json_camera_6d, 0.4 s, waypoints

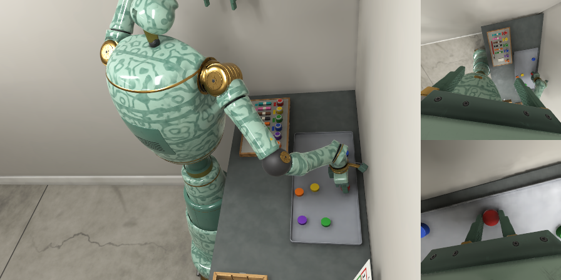R 526 180 1571, 38 65 66, -18 75 -63, 33. L 37 -506 1499, 23 66 72, 82 27 -51, 110. Base. Camera 1390, -23 -66 -72
{"right": {"position": [0.526, 0.180, 1.571], "rotation": [0.906, -0.121, -0.406, -0.183, 0.753, -0.632], "gripper": 0.033}, "left": {"position": [0.037, -0.506, 1.499], "rotation": [0.530, -0.701, 0.476, 0.817, 0.272, -0.508], "gripper": 0.110}, "base": [0.000, 0.000, 0.000]}

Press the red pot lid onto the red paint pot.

{"right": {"position": [0.509, 0.139, 1.567], "rotation": [0.912, -0.147, -0.384, -0.149, 0.753, -0.641], "gripper": 0.023}, "left": {"position": [0.036, -0.506, 1.499], "rotation": [0.530, -0.701, 0.476, 0.817, 0.273, -0.508], "gripper": 0.110}, "base": [0.000, 0.000, 0.000]}
